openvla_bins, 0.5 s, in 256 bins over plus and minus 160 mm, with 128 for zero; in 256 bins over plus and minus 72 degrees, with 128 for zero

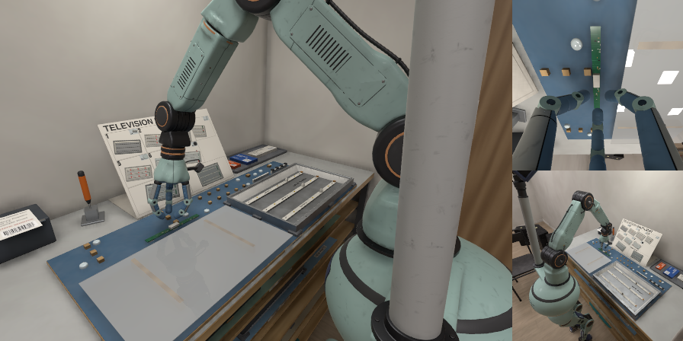R -232 111 712, -13 97 23, 36 26 -90, 26, tips 0 -21 147, 18 11 147, -18 11 147. Base. Camera 440, 1 -93 -37

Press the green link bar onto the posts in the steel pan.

127 140 134 128 127 128 48 128 128 128 128 128 128 128 128 128 128 128 128
